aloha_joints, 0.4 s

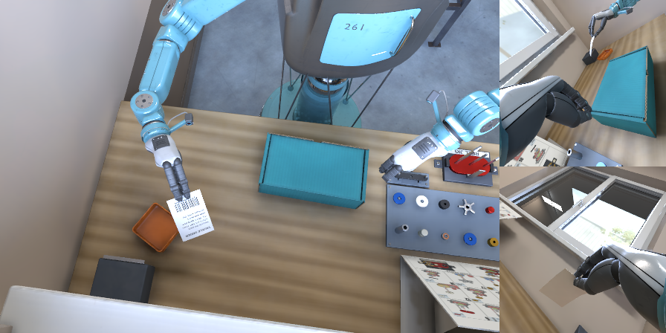R joints -14 42 29 101 138 -30 -90, 490 -460 191, 82 22 -52, 49 18 85, 0, tips 16 41 123, 22 51 125, 4 52 125. L joints 75 40 -80 117 57 -44 22, 460 13 150, 7 -22 -97, -50 83 -23, 0, tips 15 -41 124, 21 -51 125, 4 -49 124. Torso joints 268. Base. Camera 713 -330 969, -33 3 -94, 8 100 0
[1.309, 0.696, -1.392, 2.038, 0.998, -0.776, 0.381, 0.00, 0.015, -0.041, 0.124, 0.021, -0.051, 0.125, 0.004, -0.049, 0.124, -0.240, 0.725, 0.514, 1.769, 2.407, -0.521, -1.576, 0.00, 0.016, 0.041, 0.123, 0.022, 0.051, 0.125, 0.004, 0.052, 0.125, 0.268, 0.000, 0.000, 0.000]

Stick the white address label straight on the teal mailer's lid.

[1.314, 0.622, -1.475, 1.994, 1.029, -0.680, 0.223, 0.00, 0.016, -0.044, 0.123, 0.021, -0.048, 0.124, 0.004, -0.049, 0.125, -0.289, 0.802, 0.427, 1.909, 2.435, -0.638, -1.539, 0.00, 0.017, 0.052, 0.118, 0.020, 0.042, 0.121, 0.005, 0.047, 0.122, 0.268, 0.000, 0.000, 0.000]
